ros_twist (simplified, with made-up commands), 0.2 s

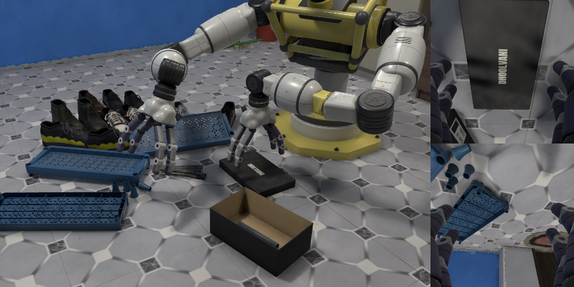R 1061 -269 235, 45 -6 -89, 14 99 0, 200, tips 29 -113 235, 29 113 234, -29 112 235, -29 -113 235. L 593 -61 113, 0 1 -100, -93 38 0, 202, tips 29 117 235, 29 -117 235, -29 -117 235, -29 117 235. Camera 1993 782 1022, -70 -54 -47, -61 79 0

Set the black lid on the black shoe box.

right_twist: {linear: {x: 0.000, y: 0.001, z: 0.000}, angular: {x: 0.00, y: 0.00, z: 0.00}}
right_gripper: {position: 0.200}
right_thumb: {thumb_x: 0.000, thumb_y: 0.000, thumb_z: 0.000}
right_index: {index_x: 0.000, index_y: 0.000, index_z: 0.000}
right_middle: {middle_x: 0.000, middle_y: 0.000, middle_z: 0.000}
right_ring: {ring_x: 0.000, ring_y: 0.000, ring_z: 0.000}
left_twist: {linear: {x: 0.000, y: 0.003, z: -0.044}, angular: {x: 0.00, y: 0.00, z: 0.00}}
left_gripper: {position: 0.202}
left_thumb: {thumb_x: 0.000, thumb_y: 0.000, thumb_z: 0.000}
left_index: {index_x: 0.000, index_y: 0.000, index_z: 0.000}
left_middle: {middle_x: 0.000, middle_y: 0.000, middle_z: 0.000}
left_ring: {ring_x: 0.000, ring_y: 0.000, ring_z: 0.000}
